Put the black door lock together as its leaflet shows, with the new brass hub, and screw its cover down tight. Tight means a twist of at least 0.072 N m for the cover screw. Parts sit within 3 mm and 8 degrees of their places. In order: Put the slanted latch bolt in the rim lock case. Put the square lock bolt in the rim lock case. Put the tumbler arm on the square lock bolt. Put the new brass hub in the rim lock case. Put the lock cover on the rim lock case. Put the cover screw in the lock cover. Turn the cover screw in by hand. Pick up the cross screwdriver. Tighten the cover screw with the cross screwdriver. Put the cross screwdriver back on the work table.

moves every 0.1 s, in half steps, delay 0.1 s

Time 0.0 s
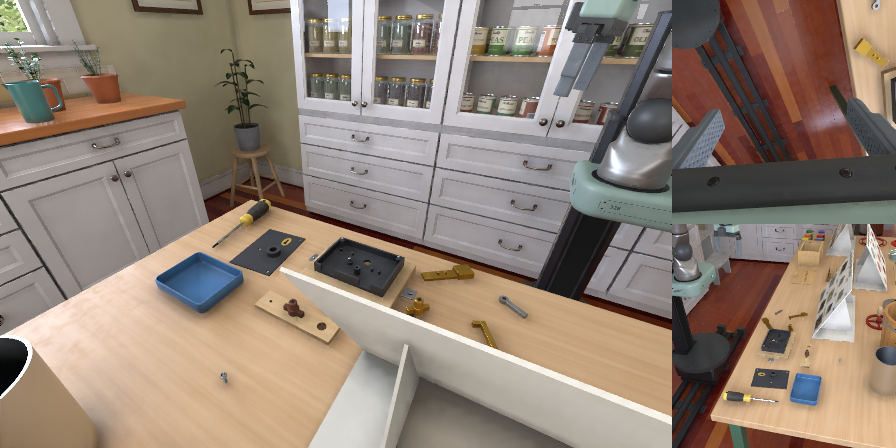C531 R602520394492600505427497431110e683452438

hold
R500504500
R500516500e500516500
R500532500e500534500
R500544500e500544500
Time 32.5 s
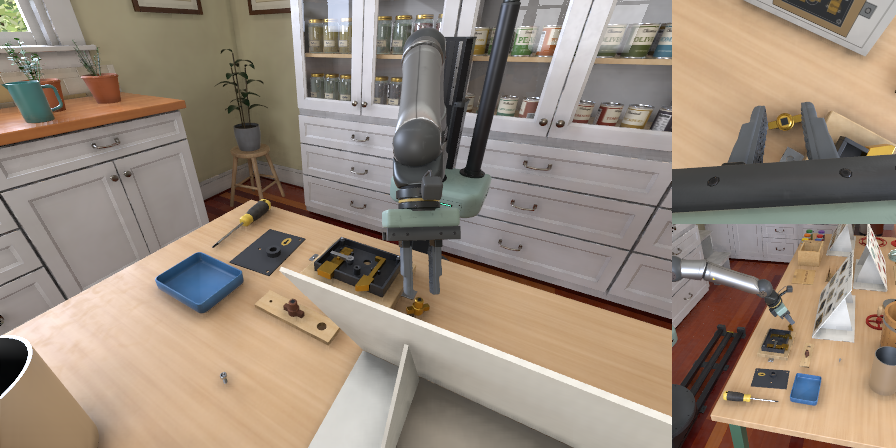C531 R534585341501585447400500497030e552507456

hold
R500514500
R500526500
R500530500
R501526501
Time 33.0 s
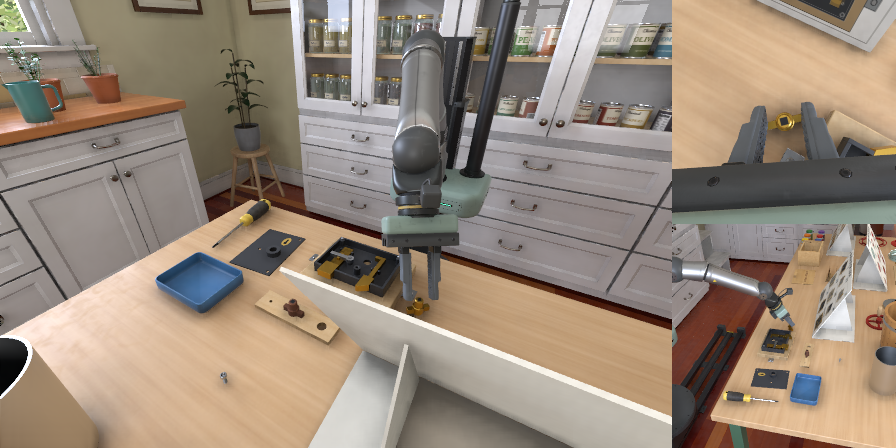C531 R534589341501585447400500497030e552508455

R500516500
hold
hold
R500500500500500500470
hold
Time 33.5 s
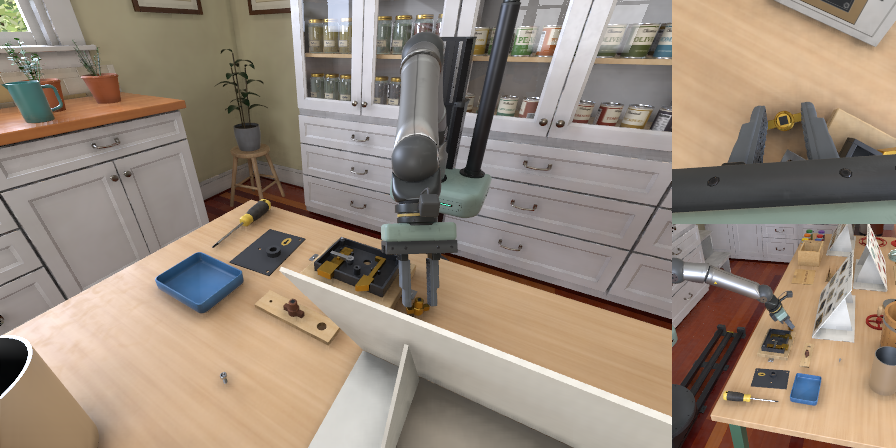C531 R534591341501585447400500497030e551509454

hold
hold
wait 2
R500482500
R499464501501504499500
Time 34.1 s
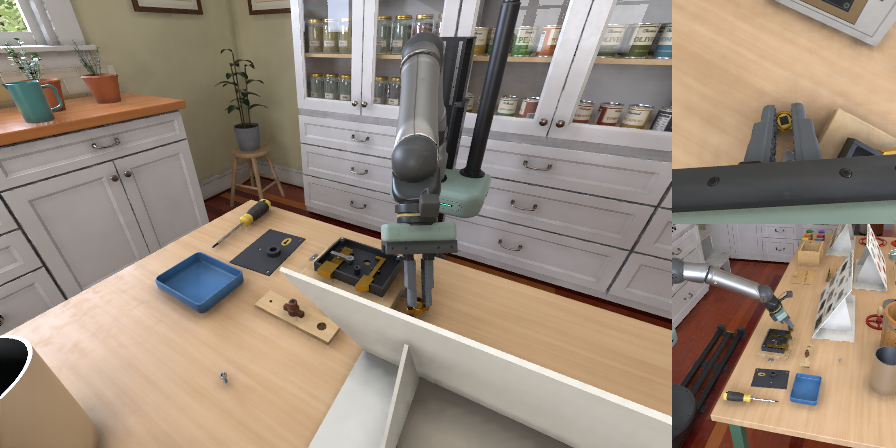C531 R534591341501585447400500497013e551509454

R493448507503518500500
R484442521506534500500
R466446547506548500500
R446462573503554500500
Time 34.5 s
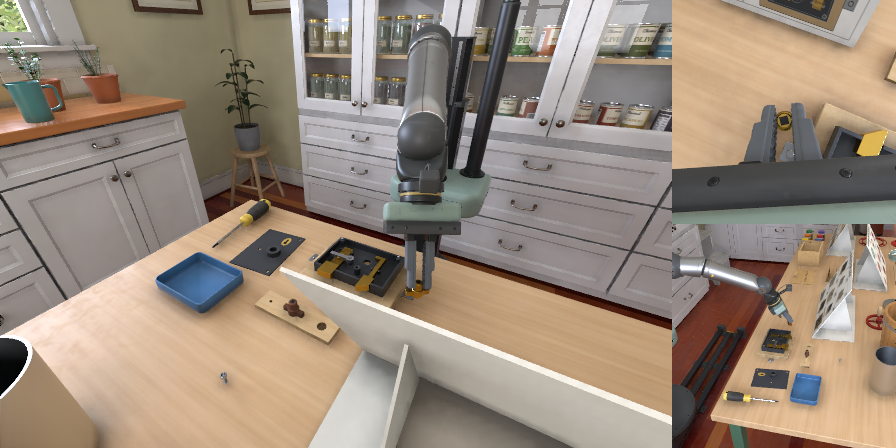C531 R532581343495586449401500510013e557505457

R436482587501556501500
R435500592499554501500
R446520575497548503500
R462530552497540503500
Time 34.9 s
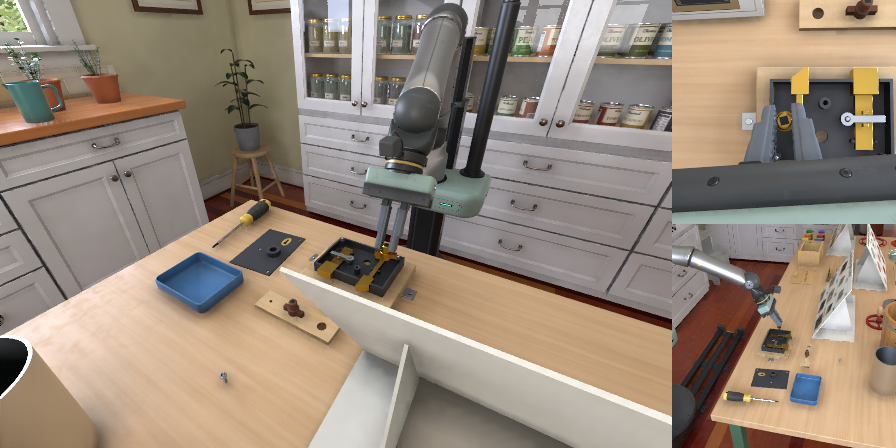C531 R519577360475586455413500549013e566495465

R480536525497526503500
R494532510499512501500
R499522501
hold
